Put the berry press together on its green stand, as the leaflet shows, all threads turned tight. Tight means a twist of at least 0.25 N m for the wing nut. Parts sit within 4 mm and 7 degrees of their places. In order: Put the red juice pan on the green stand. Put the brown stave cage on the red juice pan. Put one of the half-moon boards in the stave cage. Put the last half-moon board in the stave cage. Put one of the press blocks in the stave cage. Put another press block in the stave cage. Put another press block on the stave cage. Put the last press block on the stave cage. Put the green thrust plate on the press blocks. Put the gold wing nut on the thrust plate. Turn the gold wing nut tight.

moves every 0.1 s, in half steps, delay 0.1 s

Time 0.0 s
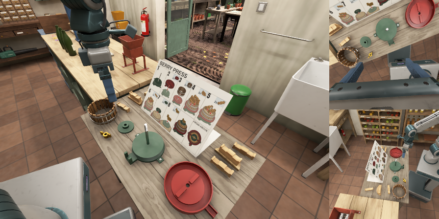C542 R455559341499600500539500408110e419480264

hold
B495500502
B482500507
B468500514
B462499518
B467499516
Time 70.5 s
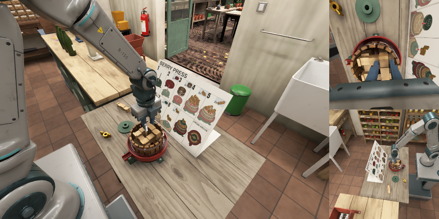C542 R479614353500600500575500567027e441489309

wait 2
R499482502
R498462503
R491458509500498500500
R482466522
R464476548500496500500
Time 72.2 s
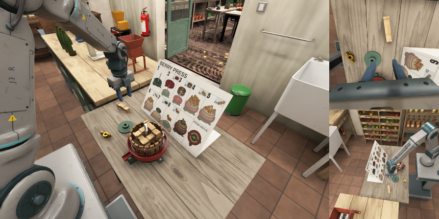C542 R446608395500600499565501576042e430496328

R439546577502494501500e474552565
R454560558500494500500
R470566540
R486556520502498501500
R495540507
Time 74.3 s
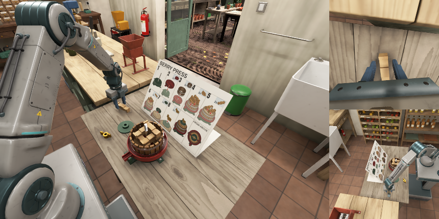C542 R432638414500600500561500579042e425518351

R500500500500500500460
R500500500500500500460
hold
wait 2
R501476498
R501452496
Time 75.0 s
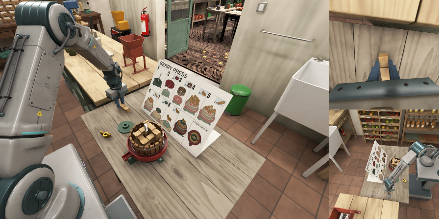C542 R432638414500600500561500579021e425518351

R505432482
R510428461500502500500
R519432435500506500500
R525442412497506500500
R528456400497506500500e501438425
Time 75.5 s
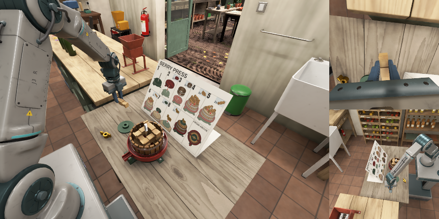C542 R434623406500600500563500578021e426506340

R529466396500506500500
R529474396500506500500
R535476395498506499500
R541476397497508500500
R546472400497508500500
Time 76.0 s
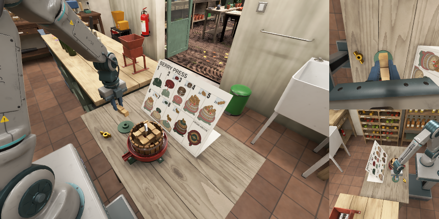C542 R442613379500600500567500574021e427491319

R554470406500506500500
R562470412500506500500
R571468420498506499500
R577470429498506499500
R571486444498506499500
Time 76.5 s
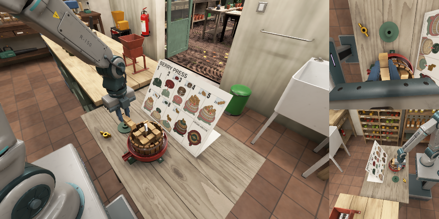C542 R456605355500600500571500570021e429484299

R557504457
R538520473500504500500
R520528485
R509530494
R504526498
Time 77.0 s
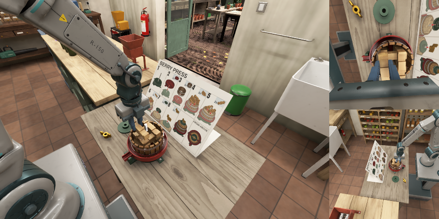C542 R469607344500600500574500567021e432483297

R500516500
hold
hold
hold
R500502500
R500506500498500499500
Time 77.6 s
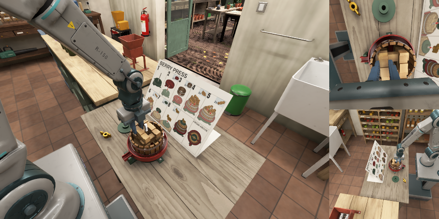C542 R470611344500600500574500567021e434484300

R500510500
R502512501
R500512500
R500512500
hold
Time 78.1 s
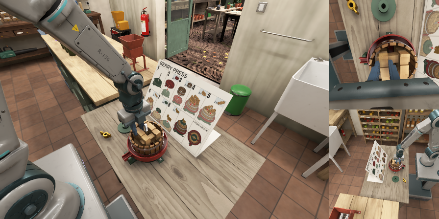C542 R470613344500600499574500567021e435485302

hold
hold
R500500500500500500510
R500500500500500500506
hold
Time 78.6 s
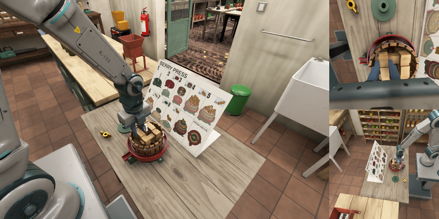C542 R470614344500600499574500567022e435485303

hold
hold
hold
R500482500500502500500
R499464502
R494462505500504500500
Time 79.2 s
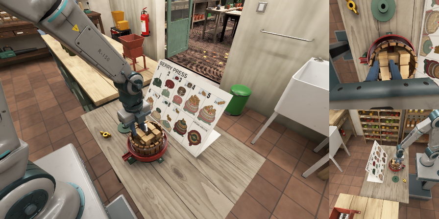C542 R470612344500600499575500566027e435485302

R489470512499504502500
R480478528499508502500
R467484543500512500531
R454496558500516500500
R446508570500518500500e486510544
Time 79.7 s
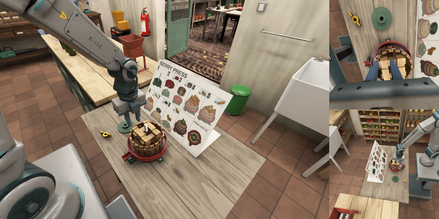C542 R464605351500600499579500561044e431484299

R443520575500520500500e485516556
R442530572500520500500e486520561
R450546565502520501500
R455558557502518501500
R469566541502514501500
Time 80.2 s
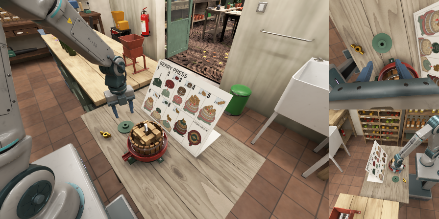C542 R450613370500600499589501545058e428488314

R480566525500510500500
R492554511500506500500
R498538503
R500518500
hold
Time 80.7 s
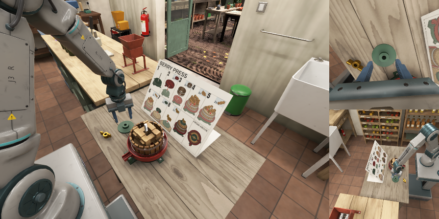C542 R446627375500600498592501539058e428496328

hold
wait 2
R500518500
R500536500503502500500
R501544498
R501542498500500500500
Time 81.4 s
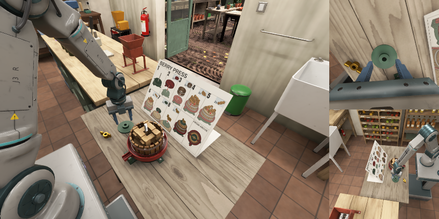C542 R446630375500600499592501539058e429498330

R500532500
R499522502
R500510500
hold
hold
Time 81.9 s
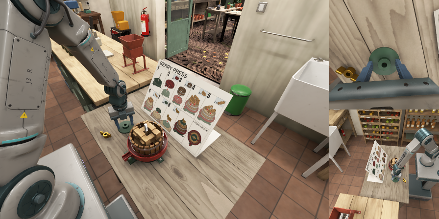C542 R446639374500600499592500539058e431502336

R500500500500500500460
R500500500500500500460
R500500500500500500460
R500500500500500500490
R500500500500500500490
R500500500500500500490
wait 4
R500476500
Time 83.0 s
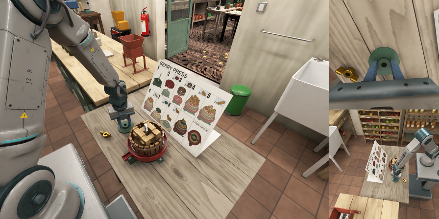C542 R446639374500600499592500539033e431502336

R501450498
R507422493500502500500
R515404486500506500500
R527398475500508500500
R538400463500508500500
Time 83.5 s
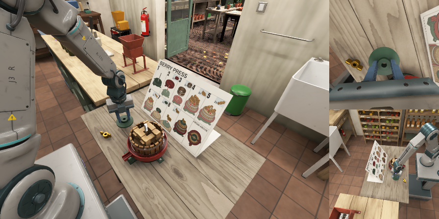C542 R448624373500600499593500537033e429494325

R550410452500510500500
R558418445500510500500
R564428440500510500500
R569434436500512500500
R571442433500512500500
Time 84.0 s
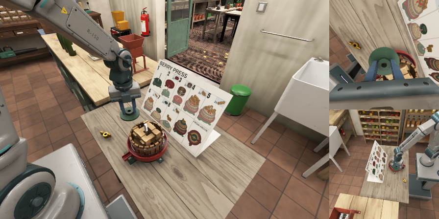C542 R459603362500600500595500530033e429484303

R571452433500512500500
R557474447500510500500
R539496466
R521512481498504499500
R510518490
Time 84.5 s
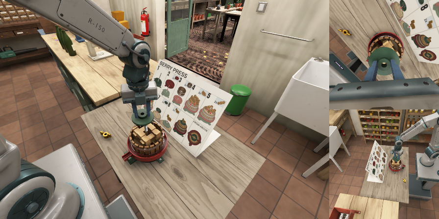C542 R476592346499600500598501520033e430482292

R503518495
R501516498
R500508500
R500502500
hold
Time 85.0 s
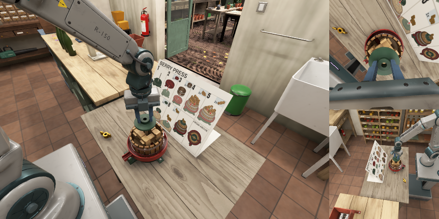C542 R478597344500600500598501519033e431483294

hold
R500500500
R500504500501500498500
R500512500
R500518500
R500526500
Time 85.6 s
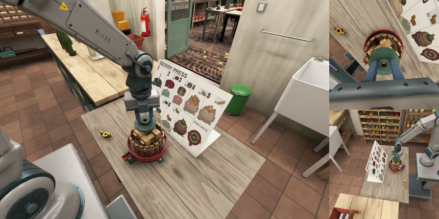C542 R478599345500600500598500519033e432483295

R500530500e504508525
R500528500
R500524500
R500520497
R498514499
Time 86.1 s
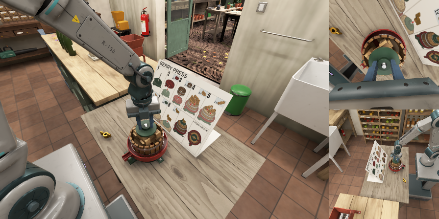C542 R478607345500600500598500519033e434485301

R500506500
R500500500
hold
hold
R500502500500500500512
hold
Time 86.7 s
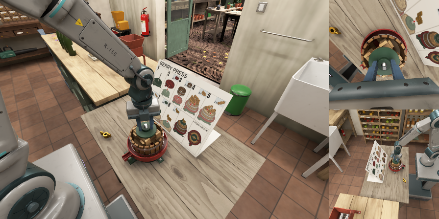C542 R478608345500600500598500519033e434485302

hold
hold
hold
hold
R500476500
R497454500500502500500
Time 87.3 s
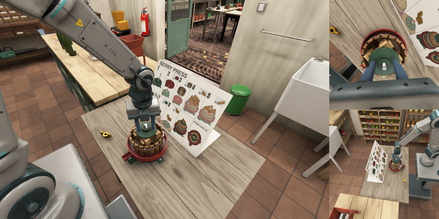C542 R478608345500600500598500519045e435485303

R492448501500504500500
R481458506500508500500
R461470514500512500500
R437482520500514500535
R418500526500518500500
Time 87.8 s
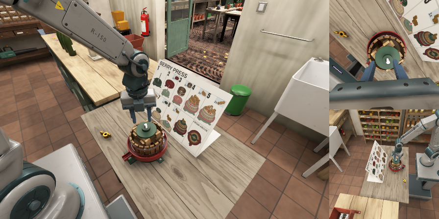C542 R473598346500600500599500513045e430482294

R407518532500522500500
R401530533500524500500
R401536530499524502500
R403542527500524503500
R408548526502524501500
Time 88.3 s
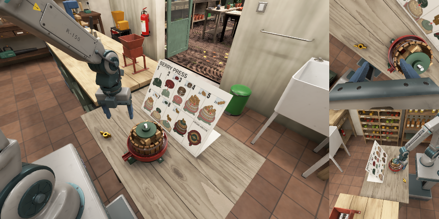C542 R452601353501600500600499496080e425482296

R412558521500524500500
R420566520500522500500
R439574514502518501500e474526572
R461574507502514501500
R481560503
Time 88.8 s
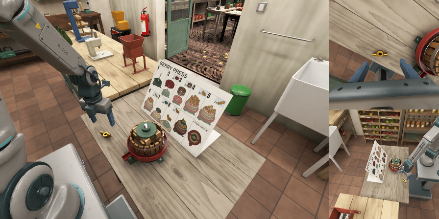C542 R429616359501600499597499475080e419487311

R493540503500504503500
R500520500
R501506498500500500500
hold
hold
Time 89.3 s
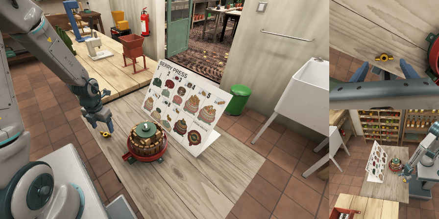C542 R425628360500600499595500470080e418491320

R502516501
R500534500
R500544500
R500542500
R500532500
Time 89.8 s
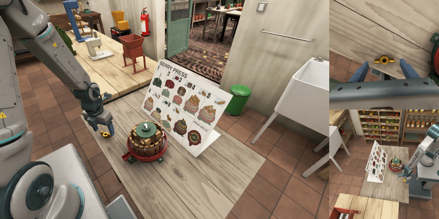C542 R425634360500600499595500470080e419494326

R500522500
hold
R501504498
R500500500
R500500500500500500460
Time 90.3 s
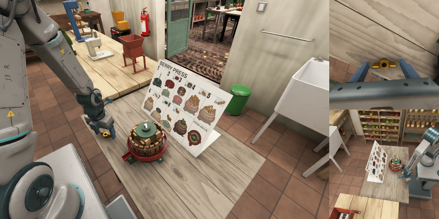C542 R425639360500600499595500470080e419498330

R500500500500500500460
R500500500500500500460
R500500500500500500490
R500500500500500500490
R500500500500500500490
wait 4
R501478498
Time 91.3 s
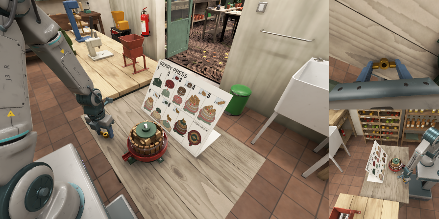C542 R425639360500600499595500470057e419498331

R504454498
R515430496500502500500
R532418493
R551416490500504500500
R566422485500504500500
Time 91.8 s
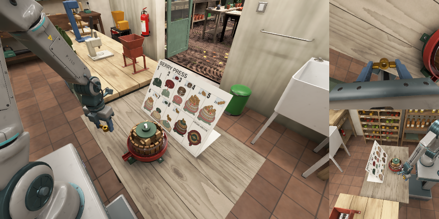C542 R428626359500600499595500469057e420490318

R579432482500504500500
R585438479500504500500
R589444474500506500500
R590446473
R590448473500504497500
